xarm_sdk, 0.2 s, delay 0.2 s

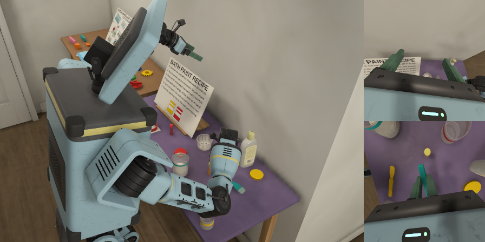R 472 -36 93, -3 17 -99, 97 26 1, 13. L 552 309 487, 80 -16 -58, -20 -98 0, 98. Base. Camera -165 -832 1127, 39 69 -61, 87 -49 0
right.set_servo_cartesian([472.0, -36.2, 92.9, 179.2, -9.9, 105.0])
right.set_gripper_position(97)
left.set_servo_cartesian([552.3, 309.2, 487.0, -179.7, -54.5, -11.9])
left.set_gripper_position(760)
base.move(0.0, 0.0, 0.0)

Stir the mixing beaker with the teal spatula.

right.set_servo_cartesian([475.7, -48.0, 37.7, 180.0, 0.0, 105.8])
right.set_gripper_position(0)
left.set_servo_cartesian([552.0, 309.5, 486.8, -179.8, -54.5, -11.8])
base.move(-0.1, 0.2, 0.0)
